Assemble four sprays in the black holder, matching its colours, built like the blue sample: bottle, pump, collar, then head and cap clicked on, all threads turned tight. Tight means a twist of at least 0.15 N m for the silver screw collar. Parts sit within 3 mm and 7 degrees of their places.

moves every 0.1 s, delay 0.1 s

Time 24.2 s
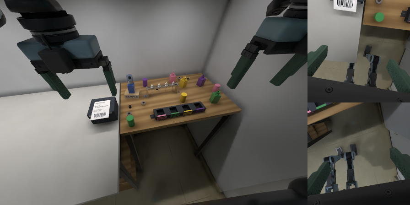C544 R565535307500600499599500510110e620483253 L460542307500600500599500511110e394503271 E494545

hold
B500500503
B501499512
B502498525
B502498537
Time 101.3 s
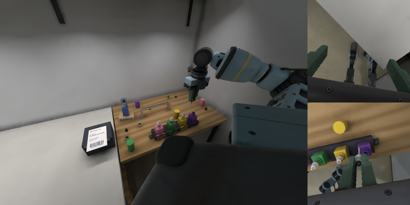C534 R556573366500600501592500539011e618532320 L418546244500600500554500584110e405506170 E443534

R506500495
hold
hold
hold
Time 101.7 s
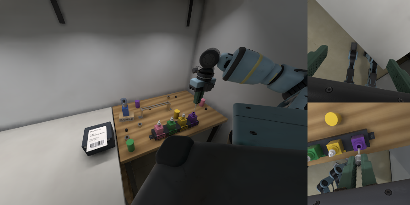C534 R559573364500600500592500539011e620532318 L418546244500600500554500584110e405506170 E443534

R500502500
R501505500
R501509499
R500513499
R499517500
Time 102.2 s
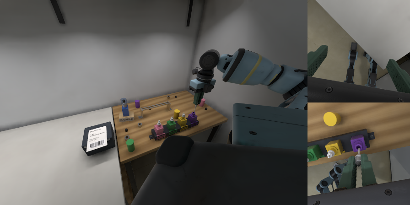C534 R559576364500600500592500539011e620532317 L418546244500600500554500584110e405506170 E443534

R500519501
R500518500e501504499
R500516500
R500514500
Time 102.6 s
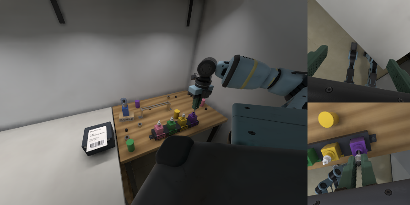C534 R559584364500600500592500539011e620533317 L418546244500600500554500584110e405506170 E443534

R500511500
R500509500
R500507500
R500505500
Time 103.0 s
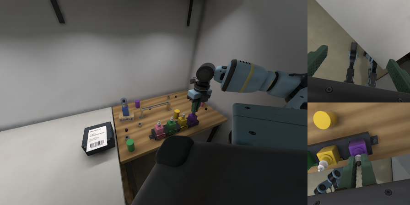C534 R559588364500600500592500539011e620532317 L418546244500600500554500584110e405506170 E443534

hold
R500501500
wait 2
R500501500500500500513
hold
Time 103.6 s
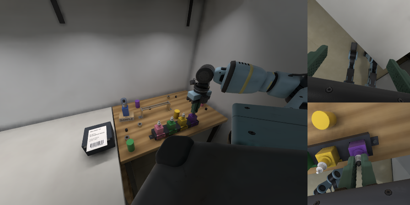C534 R559589364500600500592500539012e620532317 L418546244500600500554500584110e405506170 E443534

hold
hold
R499498503
R498496507500501500500
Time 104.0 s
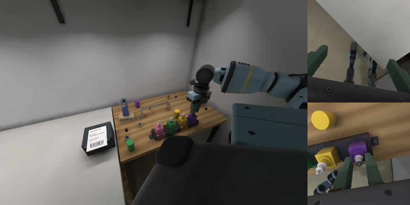C534 R559589364500600500592500539024e620532317 L418546244500600500554500584110e405506170 E443534

R494496515501502500500
R490499527502503501500
R487502538503504501520e484508525
R484505544503504501500
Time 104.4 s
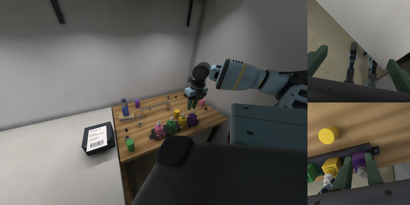C534 R555589375499600503594500535026e616534325 L418546244500600500554500584110e405506170 E443534

R483507547504504501500
R483508548504505501500
R483508548504505501500
R482509549504505501500
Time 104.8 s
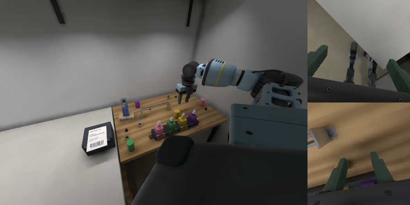C534 R548592395498600507596500529044e604537337 L418546244500600500554500584110e405506170 E443534

R483510549504505501500
R483510548505505501500
R483510548505505501500
R483510548504505501500
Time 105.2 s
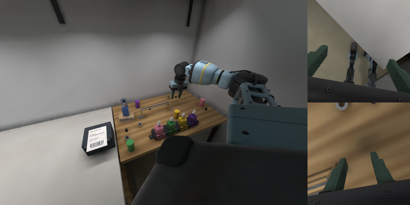C534 R540596416497599513598500521044e590542348 L418546244500600500554500584110e405506170 E443534

R484510545504505501500
R486509541504505500500
R489507533504503500500
R492504522503502500500
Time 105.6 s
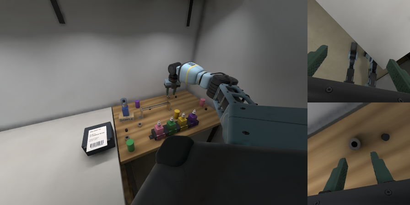C534 R534601433497598517599500515044e572547355 L418546244500600500554500584110e405506170 E443534

R496502512
R499500505
hold
hold
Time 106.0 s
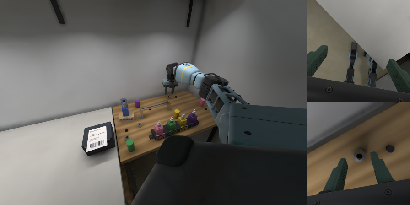C534 R533601436498598519599500514044e568548356 L418546244500600500554500584110e405506170 E443534

hold
R500504500
R500509501
R500514501
R500517500
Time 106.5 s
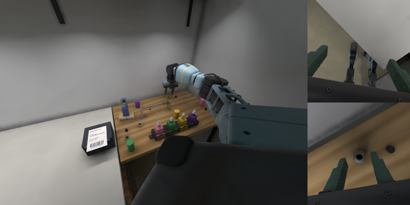C534 R533604437498598519599500514044e568549357 L418546244500600500554500584110e405506170 E443534

R500516500
R500513500
R500508500
hold
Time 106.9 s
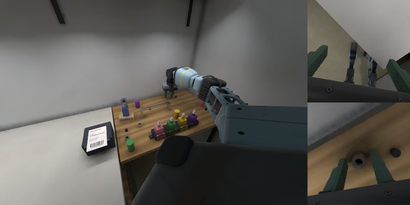C534 R533610437498598519599500514044e567550356 L418546244500600500554500584110e405506170 E443534

R500501500
R500500500500500500460
R500500500500500500460
R500500500500500500463
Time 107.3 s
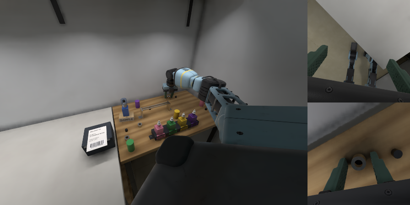C534 R533610437498598519599500514029e567551356 L418546244500600500554500584110e405506170 E443534

hold
hold
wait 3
R501495497500499500500
R503490492500497500500
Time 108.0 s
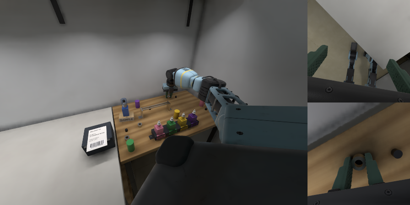C534 R533610436498598519599500514024e568550356 L418546244500600500554500584110e405506170 E443534

R507483482500492500500
R510478471500488500500
R514475462500485501500
R515475458500483501500
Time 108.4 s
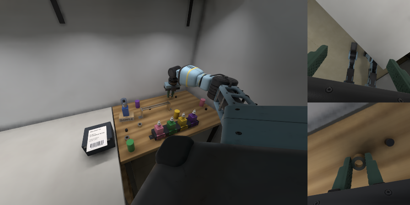C534 R537602427495598519596499527024e585544351 L418546244500600500554500584110e405506170 E443534

R515476457499482500500e543484477
R515478455499482500500e538487475
R515479456499482500500e535491474
R515479455499481500500e532491473
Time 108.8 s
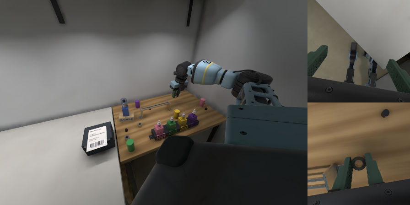C534 R543592408490598517586499551024e602538339 L418546244500600500554500584110e405506170 E443534

R515480456499481500500
R516482456499482500500
R515483456499482500500
R515484456499482500500
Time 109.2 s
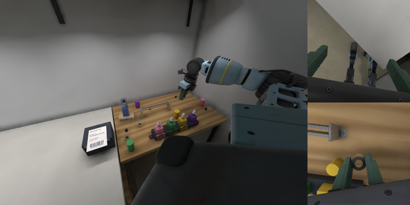C534 R550584390486598514569500572024e614535326 L418546244500600500554500584110e405506170 E443534

R515487456500481500500
R515490457500482500500e520500467
R513495462499484500500e516503471
R511500469499487500500e513504475
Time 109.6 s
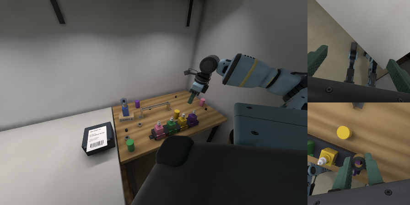C534 R556578371483598510548499588024e623534312 L418546244500600500553500584110e405506170 E443534

R507506481499492500500
R503509490499496500500
hold
R500502499
